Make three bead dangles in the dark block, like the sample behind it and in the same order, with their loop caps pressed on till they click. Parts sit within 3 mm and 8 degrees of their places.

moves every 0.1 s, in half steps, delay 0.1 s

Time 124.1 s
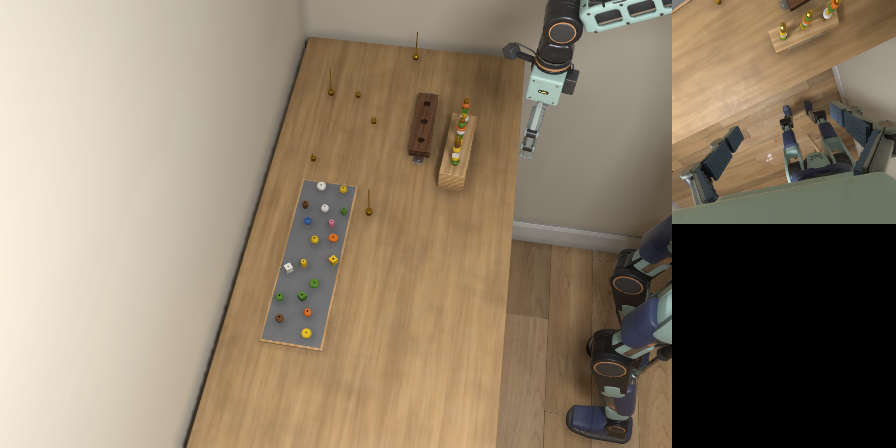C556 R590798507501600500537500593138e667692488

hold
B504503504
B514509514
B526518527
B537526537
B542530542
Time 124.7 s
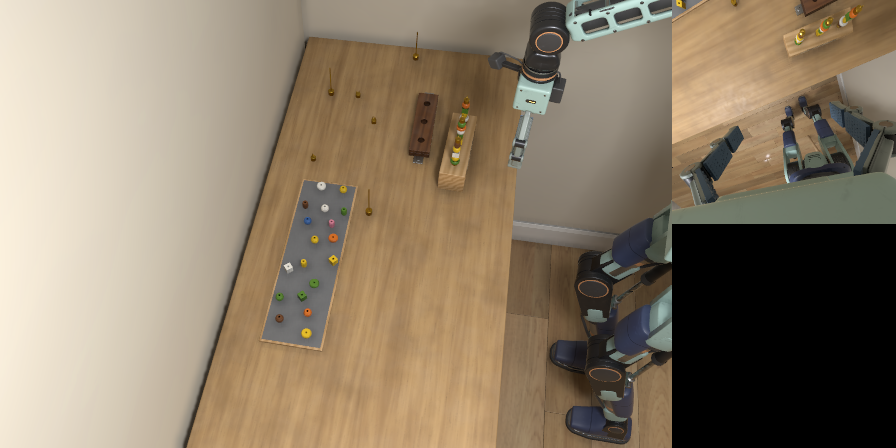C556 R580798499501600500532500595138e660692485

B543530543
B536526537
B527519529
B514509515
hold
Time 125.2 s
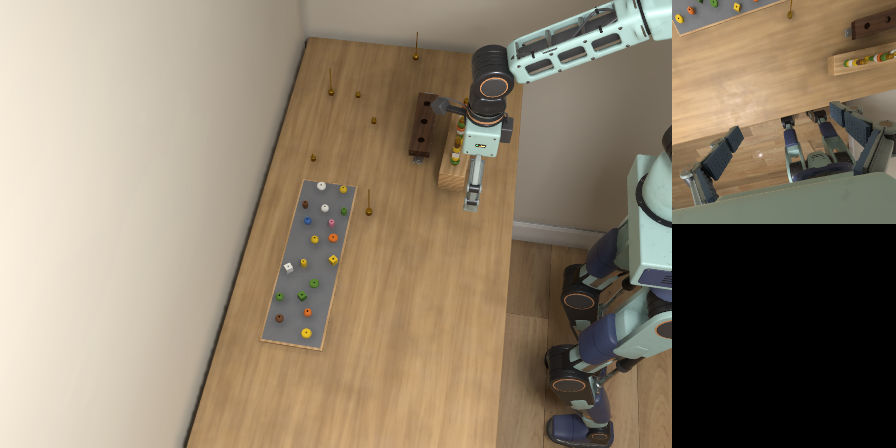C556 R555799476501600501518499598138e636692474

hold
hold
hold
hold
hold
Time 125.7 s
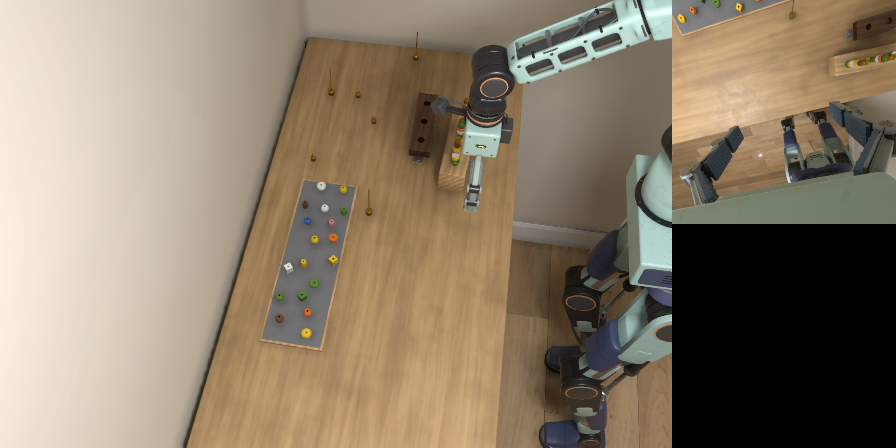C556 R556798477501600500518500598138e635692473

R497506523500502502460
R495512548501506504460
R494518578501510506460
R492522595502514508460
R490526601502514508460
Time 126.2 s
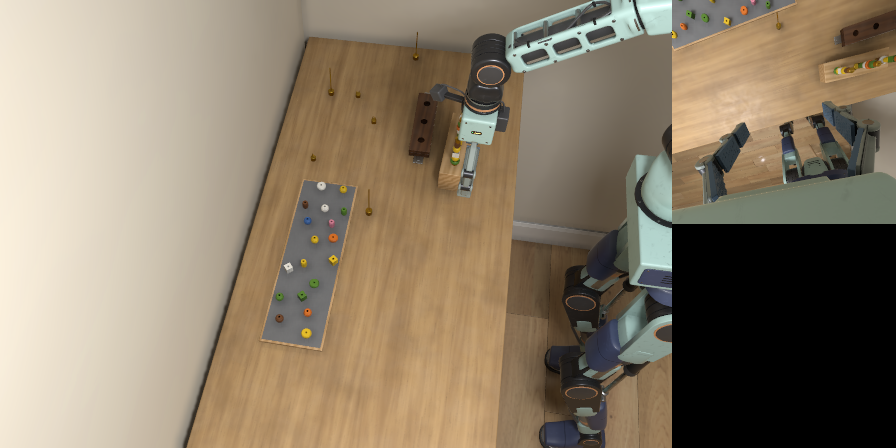C556 R555801489498600501524500597115e634692475

R490526603502514510460
R491526605504514509460
R491524607504514509460
R489526606504514509460
R489526606506514509472
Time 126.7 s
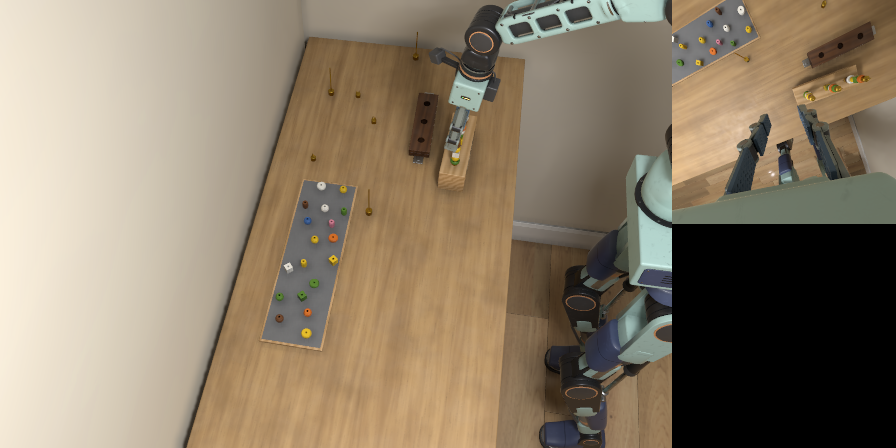C556 R552808517490599503537501593043e628694480

R490524603506514507500
R491524605504514507500
R490526603504514509500
R491526605506514509500
R493524605506514509500
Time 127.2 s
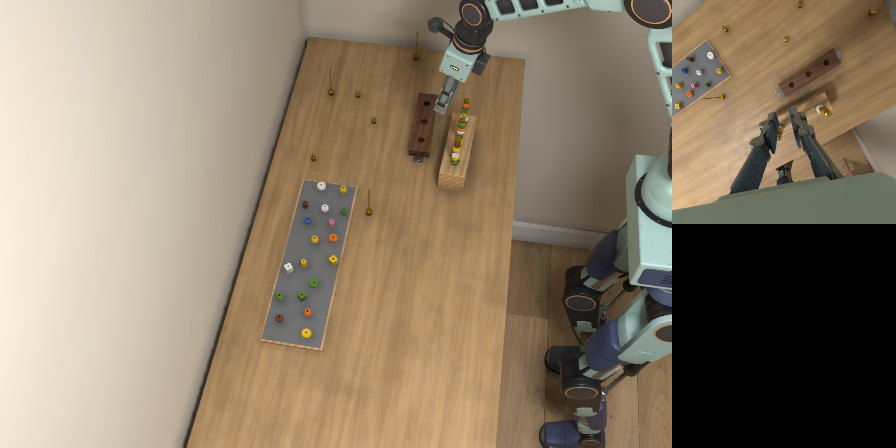C556 R550816546484598509549500587022e617699489

R490524601506514509500
R490526603506514509500
R491526605506514509500
R490526603506514507500
R490524603506514507500
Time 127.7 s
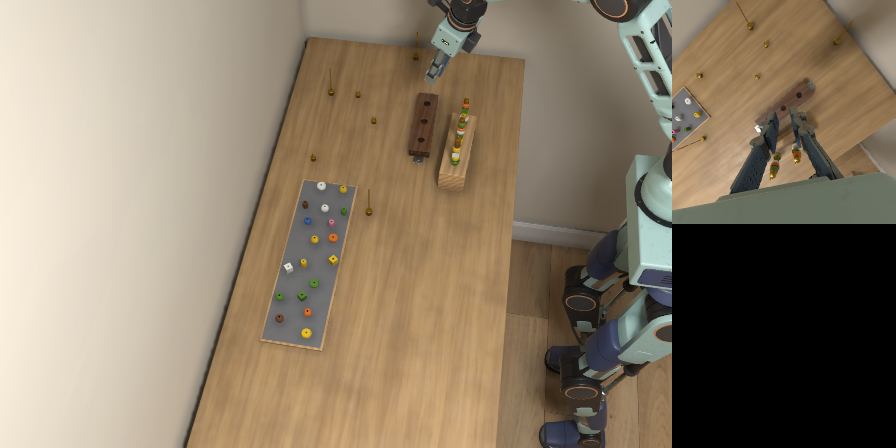C556 R547823574479596515560500580022e609708503

R490526603508514508500
R491524605508514508500
R490524603508514508500
R490526603506514509500
R490526603508514506500
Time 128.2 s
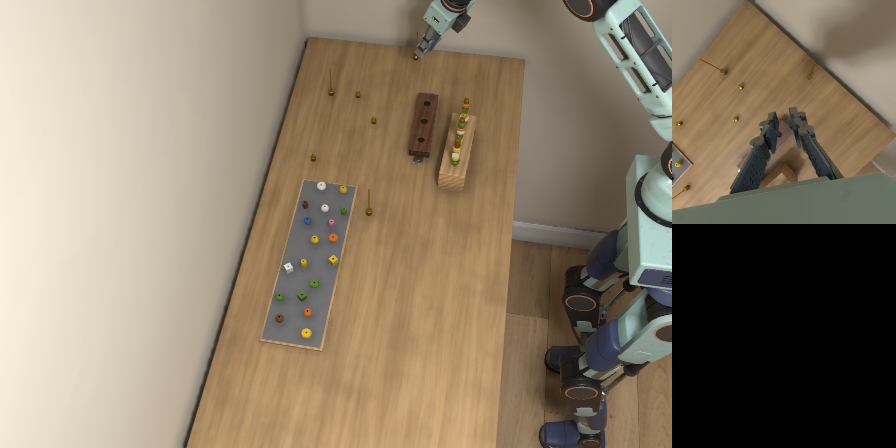C556 R545830602475594524569500572022e603721518

R490524601508514506500
R490522593508514506500
R493518582508512506500
R493512557505508505500
R494508534503504503500
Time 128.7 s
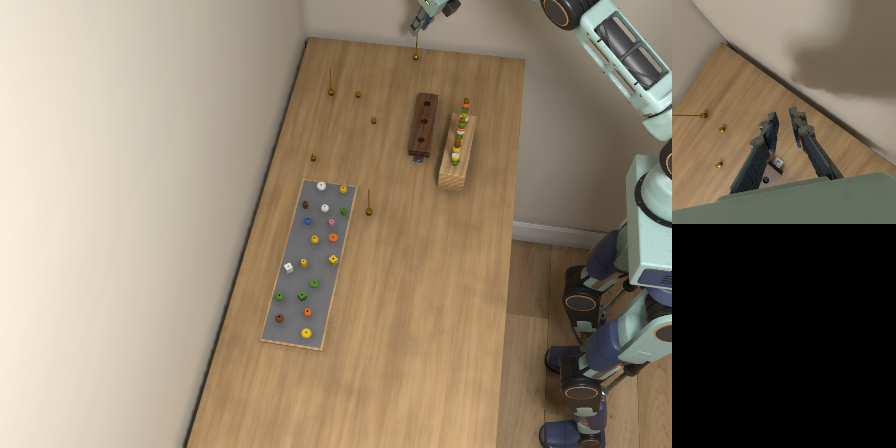C556 R543836627474591532577500563022e600738532

R497504515502502501500
R499500504
hold
hold
R501518498e493506498
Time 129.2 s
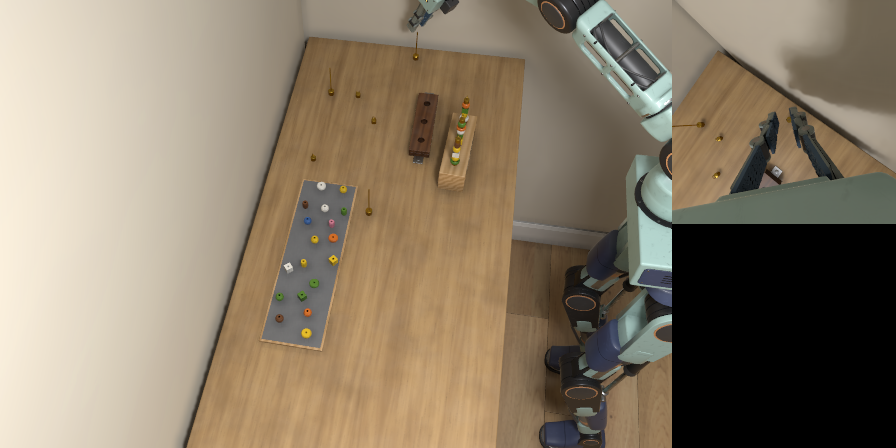C556 R542836630474591533578500562022e600742535

R503536497e494512499
R504552499e495520505
R502552501
R502544500
R500528500
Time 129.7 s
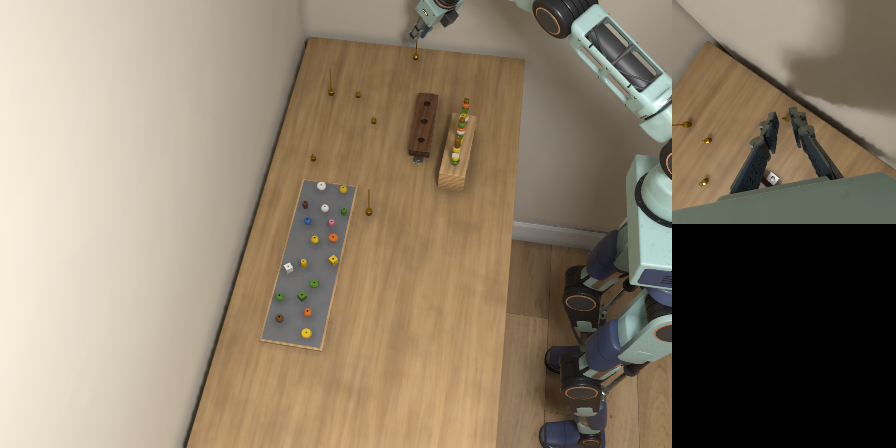C556 R543847630474591533578500562022e598746536

hold
R500504500
hold
hold
R500500500500500500478
hold
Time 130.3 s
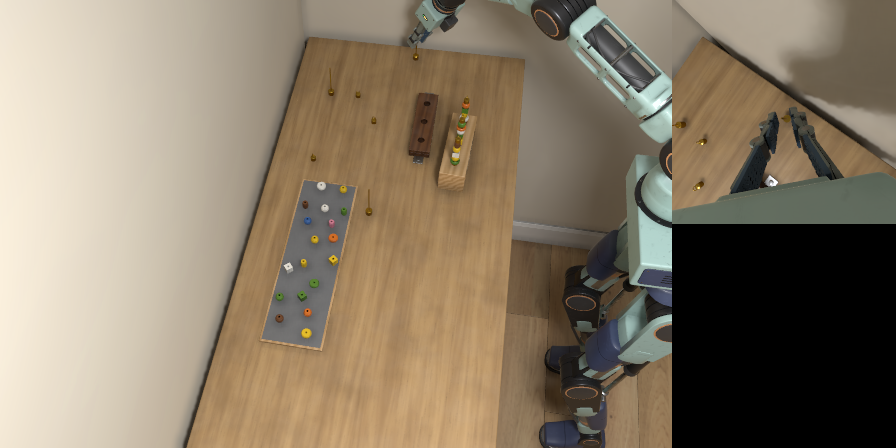C556 R543850630474591533578500562022e598748537

hold
hold
hold
hold
hold
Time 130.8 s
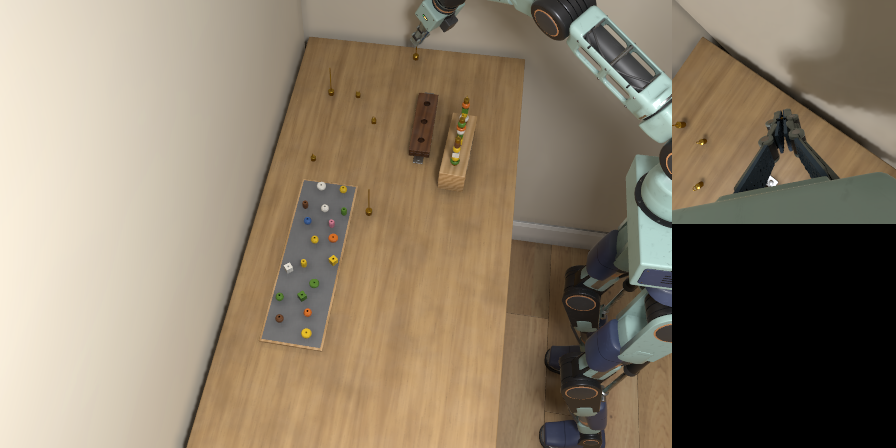C556 R543850630474591533578500562001e598748537

hold
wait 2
R499482488500504500500
R502464473500508500500
R503456446500514500500
R508462422500520500500
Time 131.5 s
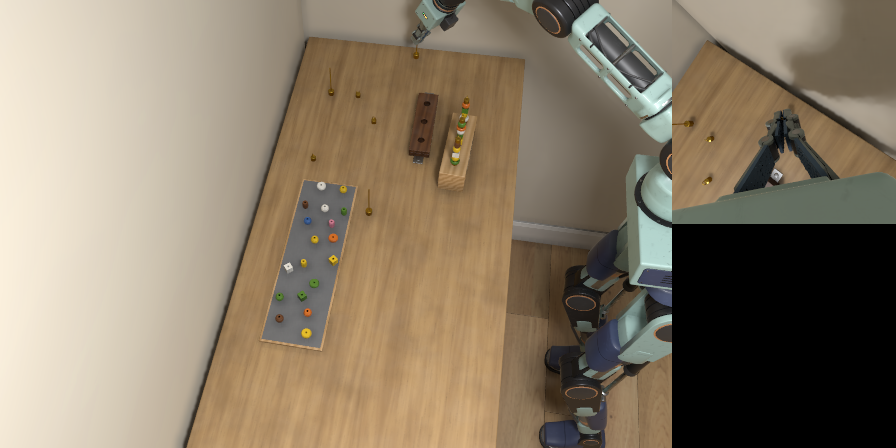C556 R543845626475591534581500559001e597744534

R508472407500526498500
R508482399498528499500
R508490397498528499500
R508494399500528498500
R506496408500526498500
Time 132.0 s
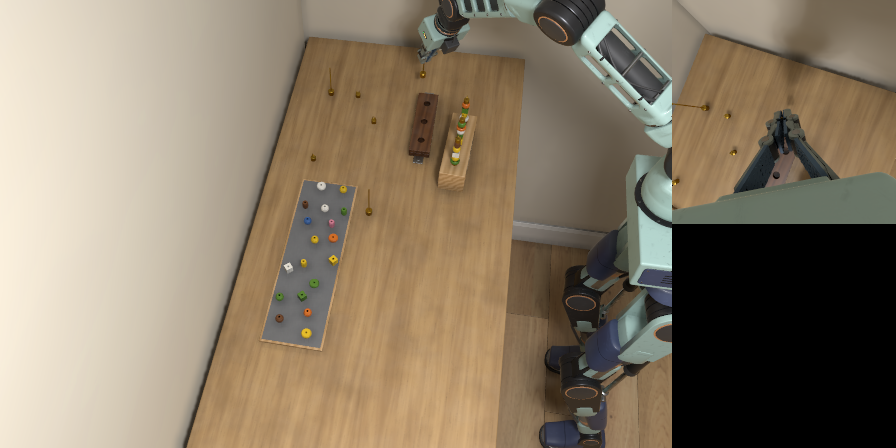C556 R545839600483590539592501538001e592727511

R506500422500522498500
R505504445498516499500
R504504464498510500500
R502502483500506500500
hold
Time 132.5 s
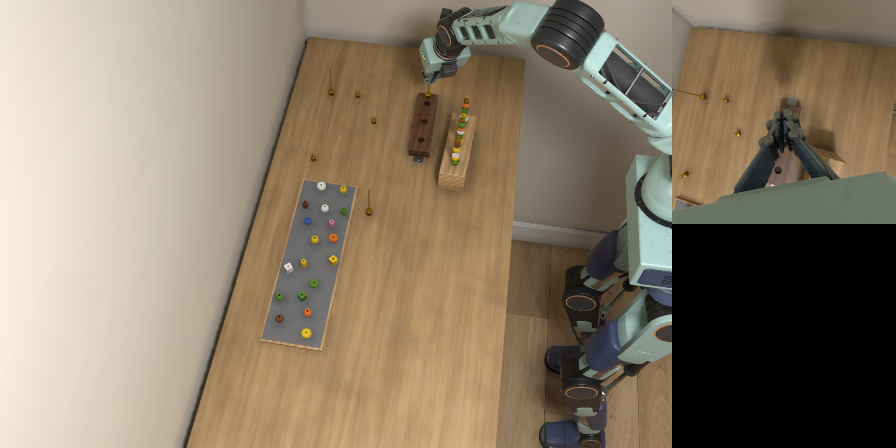C556 R547839584490591541597500524001e587724493

hold
hold
hold
hold
R500504500
R500508500
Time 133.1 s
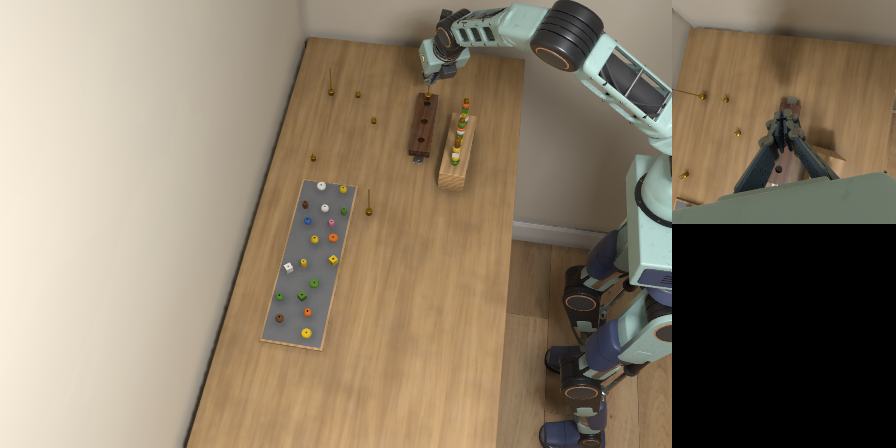C556 R547839584490590541597500523001e587724492

R500510500
R500510500
R500510500
R500510500
R500510500
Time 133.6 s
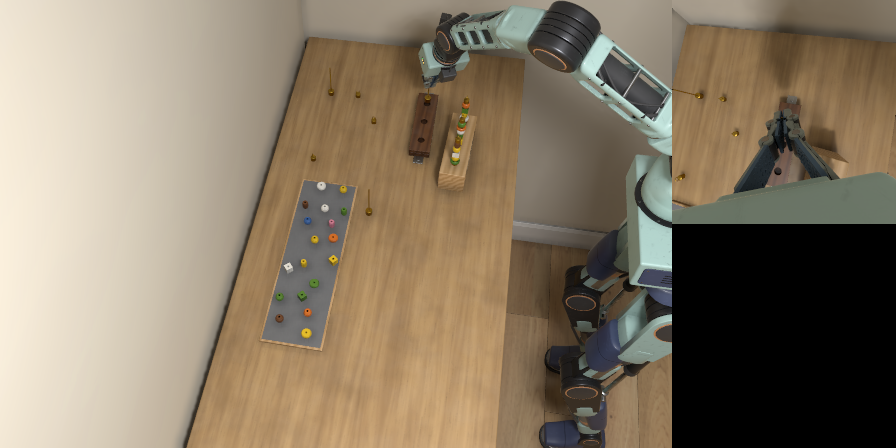C556 R547842584490590541597500523001e586725493

R500508500
R500508500
R500508498
R500508500
R500506500
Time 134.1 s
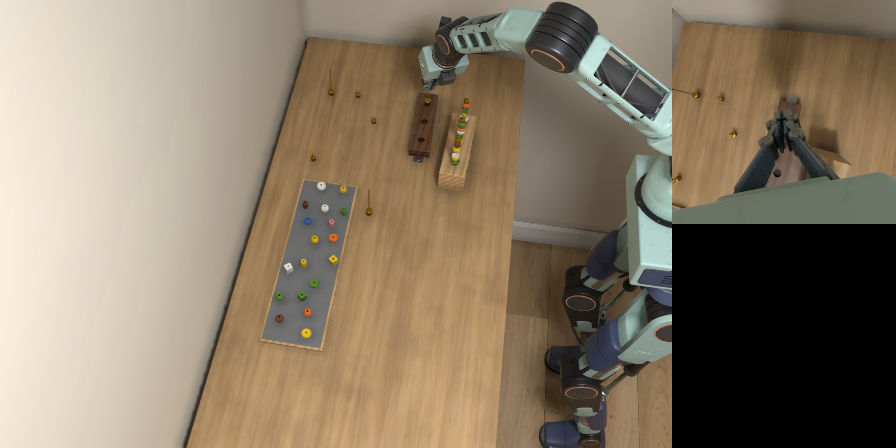C556 R547844584490590541597500523001e585726494

R500506500
R500506498
R500506500
R500506500
R500504500498500500500
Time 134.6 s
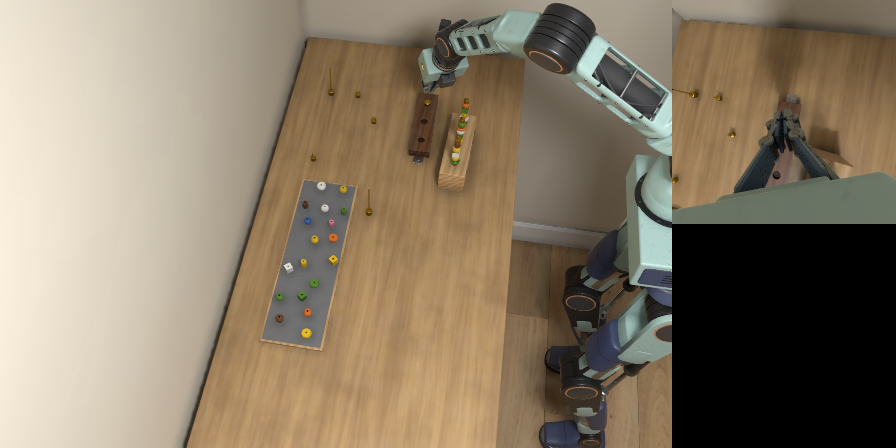C556 R547846584490590542597500523001e585727494

hold
hold
R500500498500500500510
hold
hold
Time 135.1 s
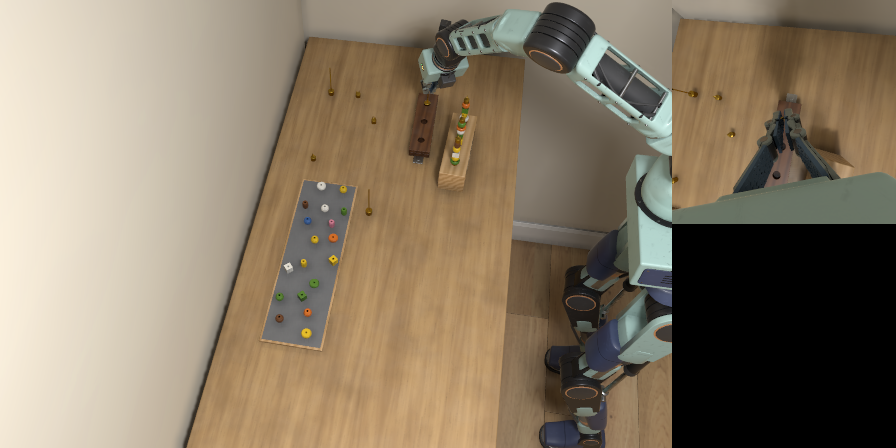C556 R547846584490591541597500523010e585727494

hold
hold
hold
R500474500
R500450498
R496432491500496500500e515472470
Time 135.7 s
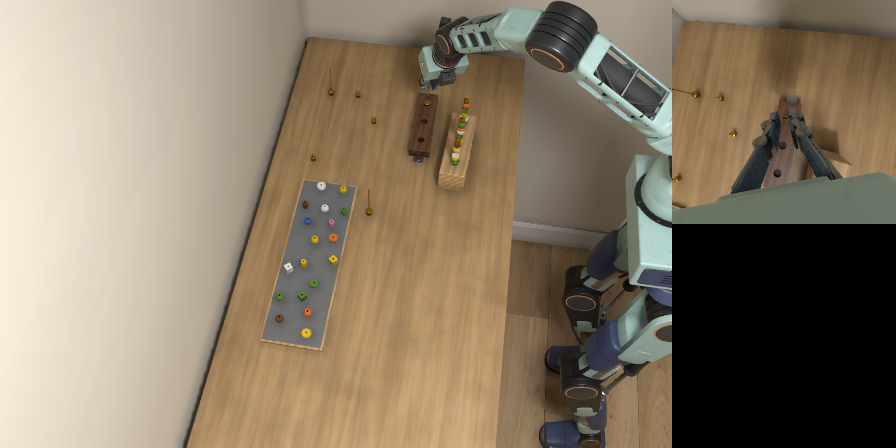C556 R547843584490591541597500523016e585726494

R487432479500494500500e518470465
R472452453500486498500
R458478430500480498500
R446498412500476500500
R442506407502474500500
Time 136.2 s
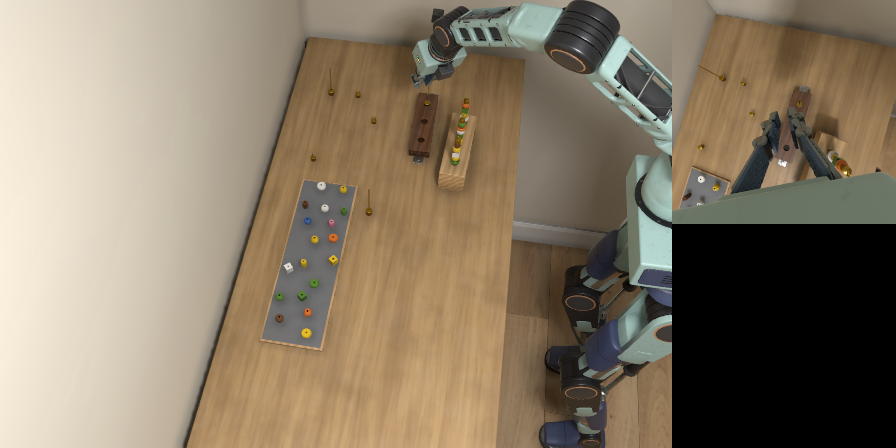C556 R540831572485591539594500535016e590719485

R444508405500472500500
R443508403500470500500
R444508405500472500500
R442508405500472500500
R444508406500472500500
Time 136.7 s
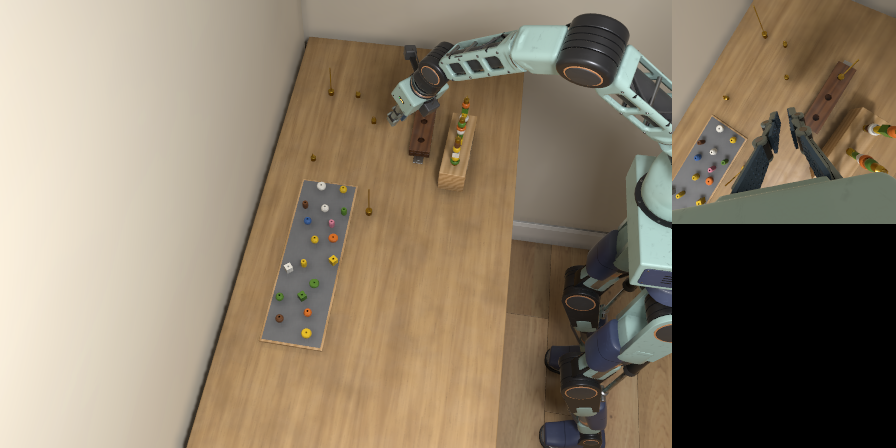C556 R524833546476590535581500558016e592716474

R443508403498472500500
R443508403498472500500
R444508405500472500511
R444508405500472500500
R441508403498472500500
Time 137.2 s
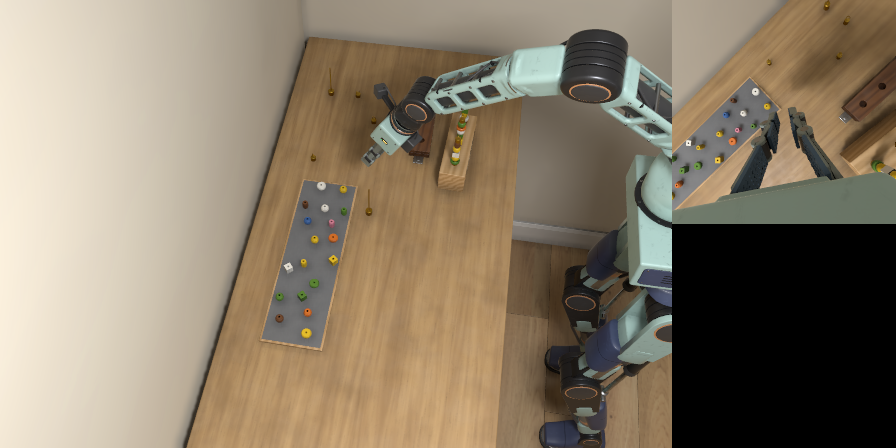C556 R509835520468591527563499577024e591717467

R444510405498472500500
R443512403500472500500
R444516405500472502500e484524475
R444520405499472502500
R445520408498472500500
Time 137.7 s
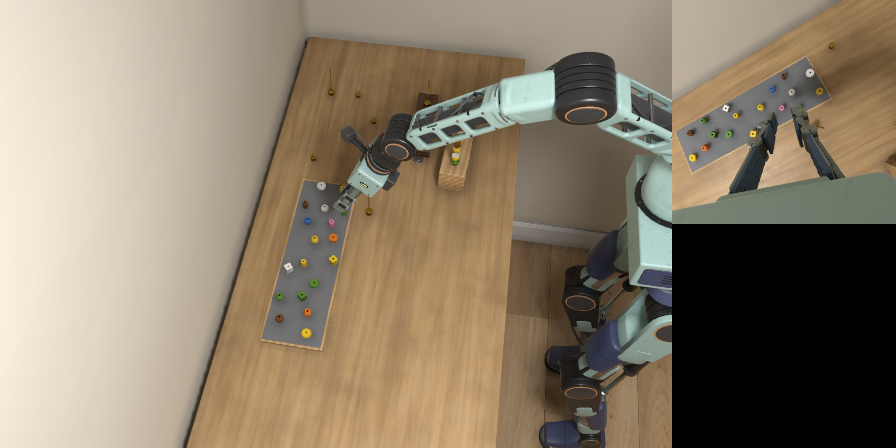C556 R493838494462591518541499591027e588722460

R446520406500472500500
R446522406500474500500
R446522404499474502500
R444520406499472502500
R444520406498472500500
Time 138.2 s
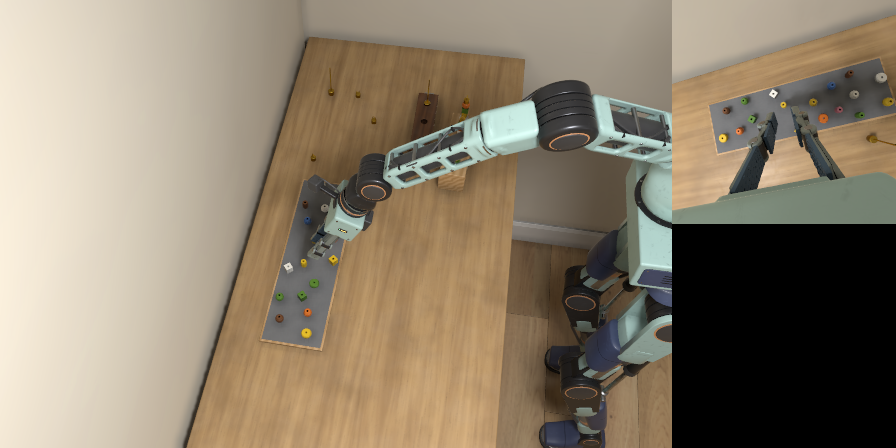C556 R478844469459591507517500599027e581732456

R444520406500472500500
R444520406500472502500
R450518413499474502500
R458516428499478502500
R469512448499484502500
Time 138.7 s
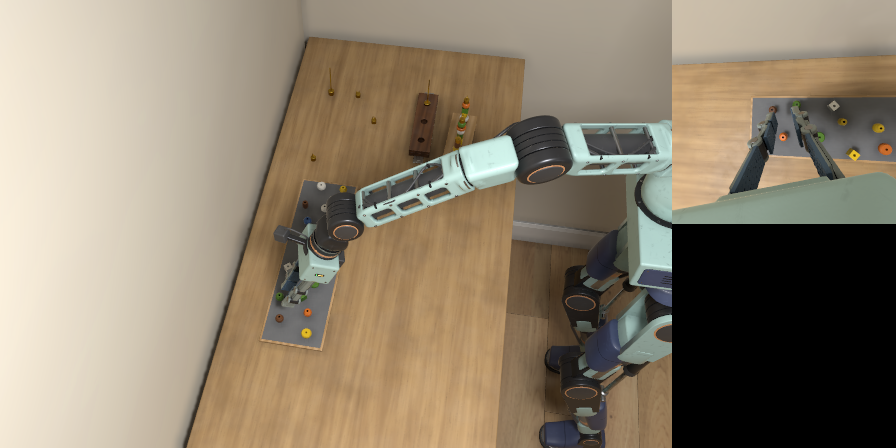C556 R464850444459591497492500600027e574749453

R479508466499490502500
R490502484
hold
hold
hold
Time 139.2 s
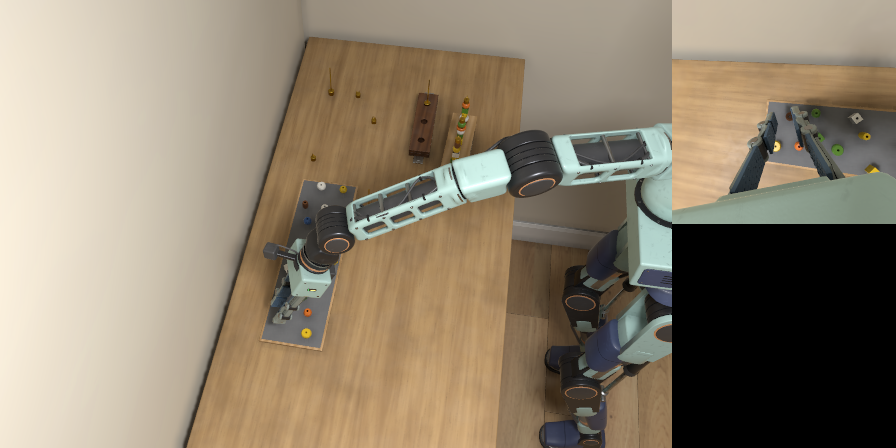C556 R460851438458591494485500599027e571757452

hold
R493512506
R490526511
R492538508
R497540503
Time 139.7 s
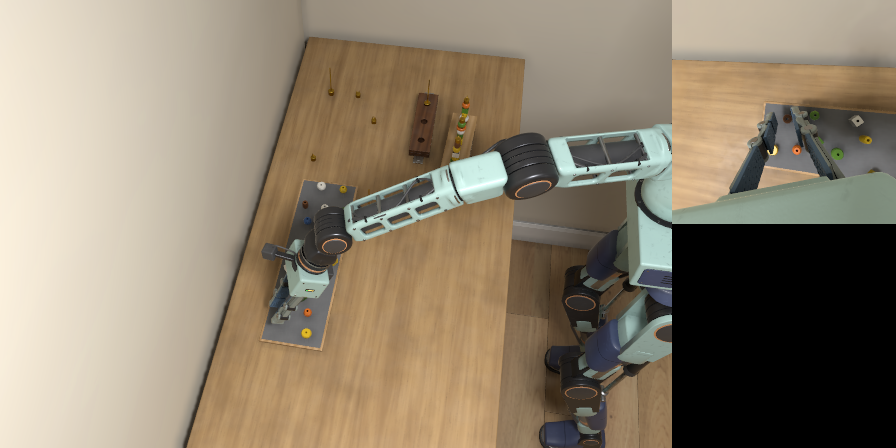C556 R459855439458591494485500599027e570760453

R500532500500500500500
R498522500
hold
R500504502
hold
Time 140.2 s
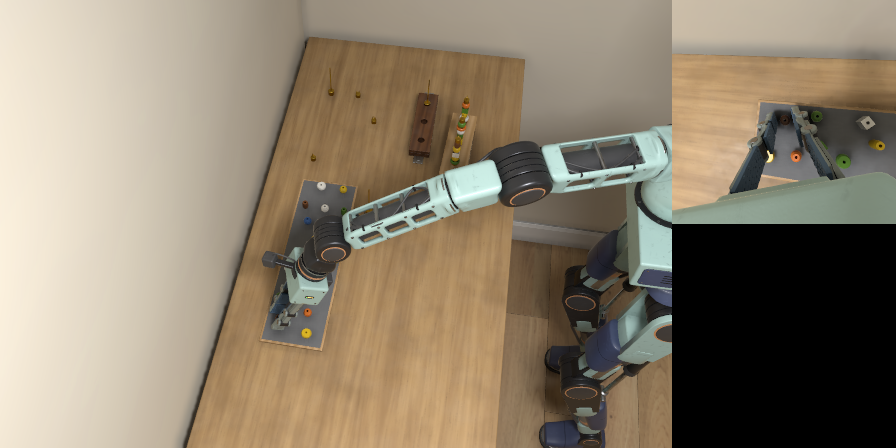C556 R458861439458591494485500599027e569766454

hold
R500500498500500500489
hold
hold
hold
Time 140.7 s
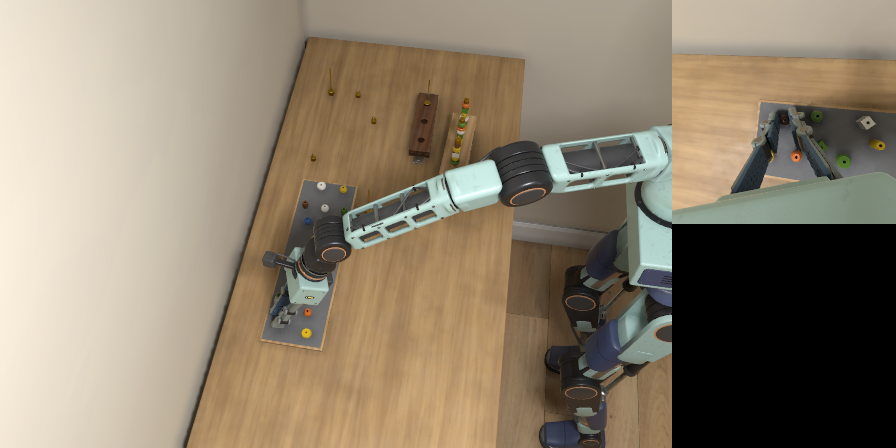C556 R458861439458591494485500599018e569766453

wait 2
R504476507
R511454518
R524442541500502500500
R540454564500504498500
R548464581500504498500e526412529
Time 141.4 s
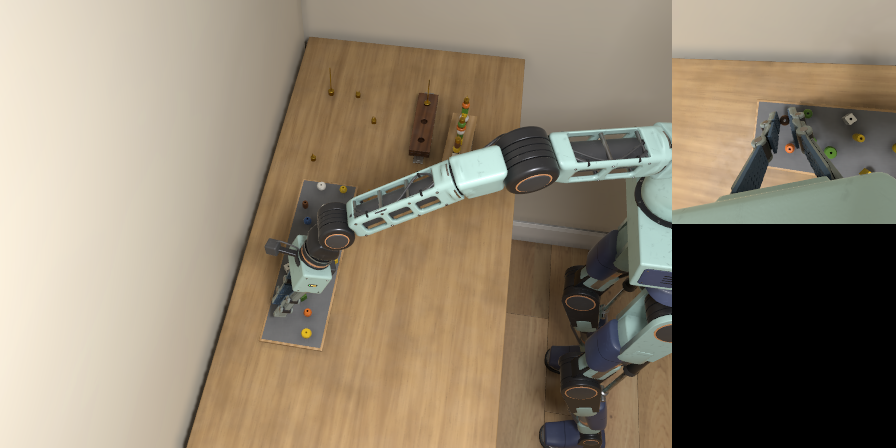C556 R461853444458590494486500599017e571755455

R553472592500504500500e527420537
R556476595502506500500e528428547
R556478595501506498500e527438551
R556478595500504498500e529442553
R559478597500504498500e532446556
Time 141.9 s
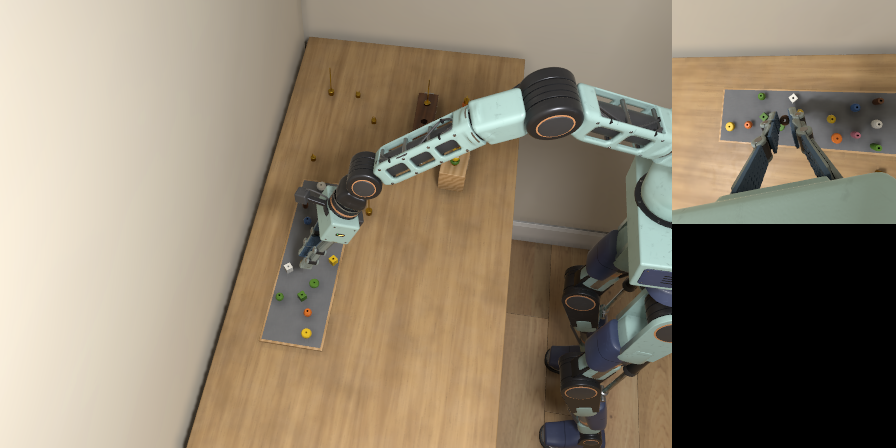C556 R475845468457590496491500600017e579733466

R556478594500506498500
R557476597502506500500
R559478597501504498500
R556478595500504498500
R556478595500506498500
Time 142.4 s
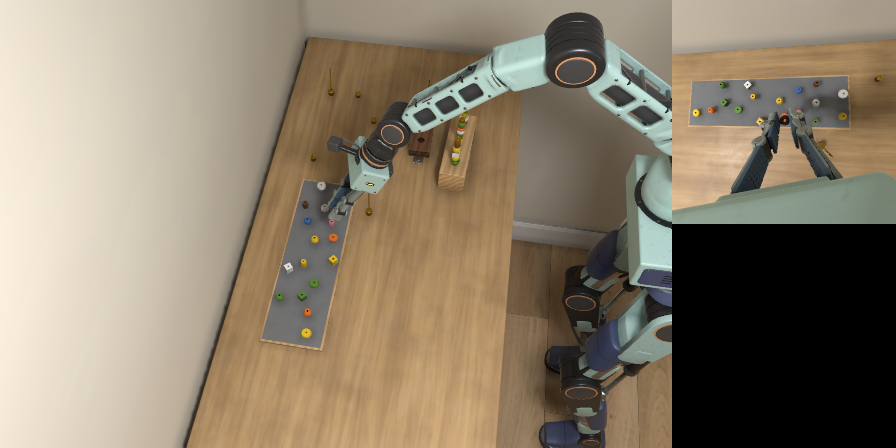C556 R491839494457590498495500600017e588720482

R556480595
R556484595500504500500
R559490597500506500500
R559494599500506498500
R556496595500506498500
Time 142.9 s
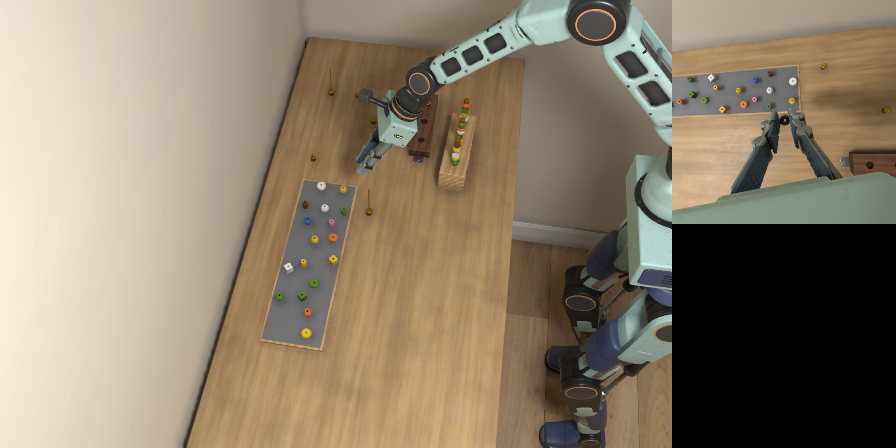C556 R507834520457590500500500600017e599713498

R557498599
R559498597502504500500
R559498597502506500500
R559498597500506500500
R557498599500506500500
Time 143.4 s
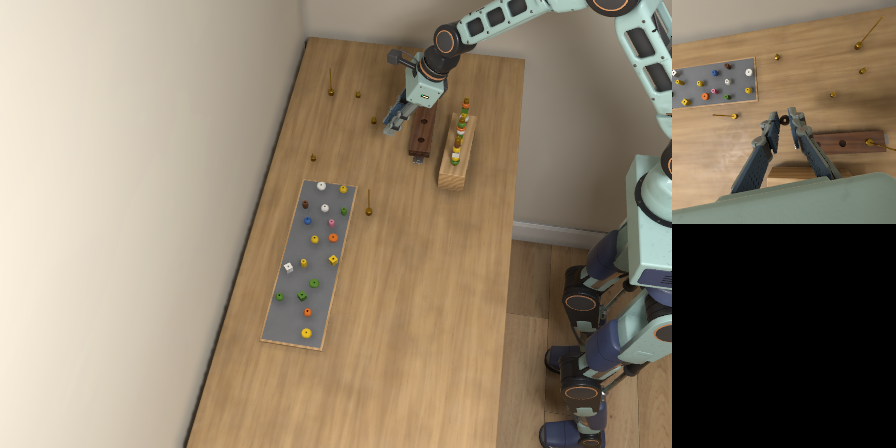C556 R523833546458591502504500600017e609711511

R559498597500506498500e525506537
R558498595e525508535
R557498597502504500500
R552500588502506500500
R545500575
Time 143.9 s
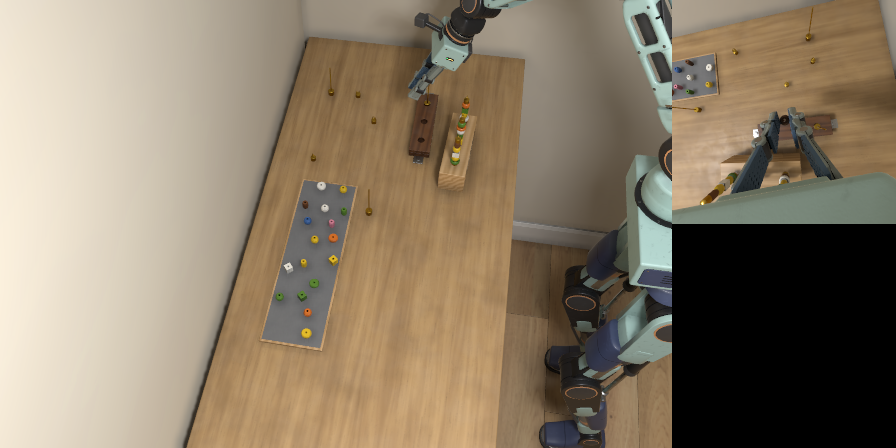C556 R538832572458591504509500600017e618714523

R535498557500504500500
R523500536
R510500516
R501500504
hold
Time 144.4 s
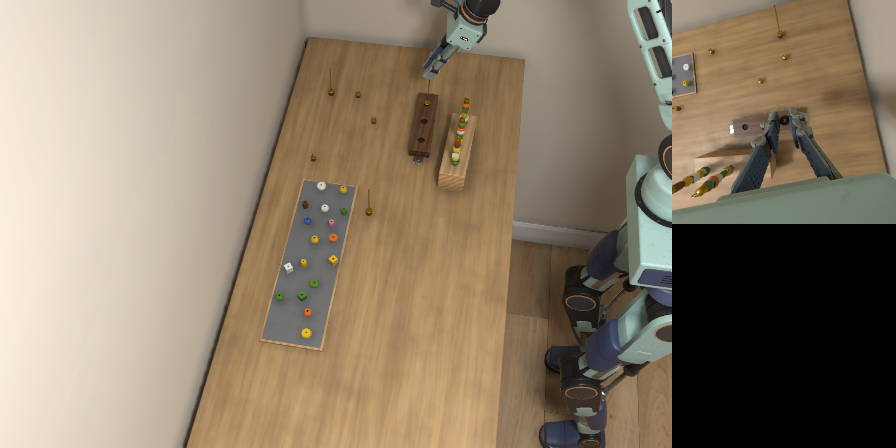C556 R547832585458591504511500599017e621716529

hold
hold
R500504498
R500508498
R500510498
R500508498
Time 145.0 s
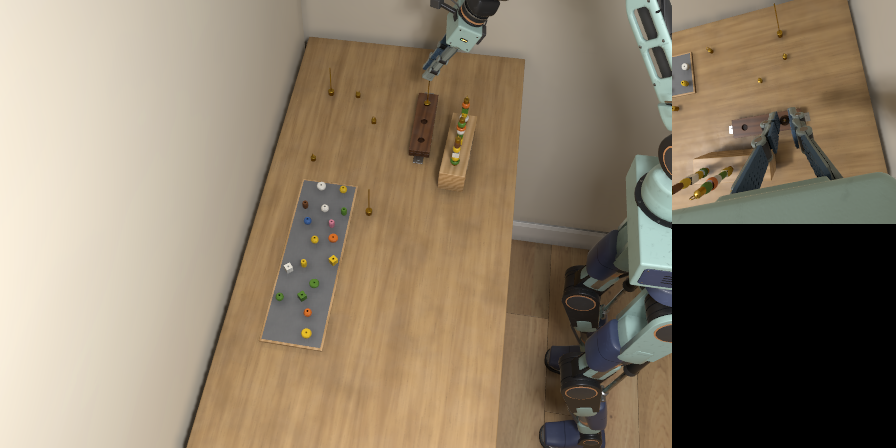C556 R546833585458591505511500599017e621716529

R500508498
R500508500
R500508500
R500508500
R500510500
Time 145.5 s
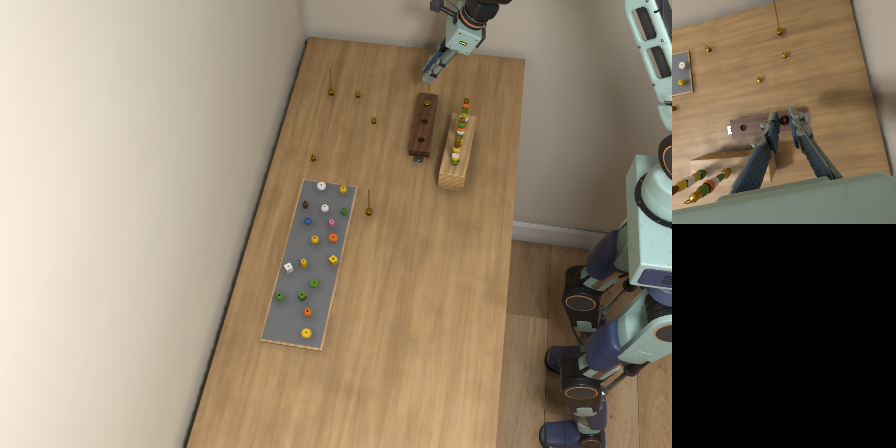C556 R546836585458591505511500599017e621717530

R500510500
R500506500
hold
hold
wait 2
R500516500
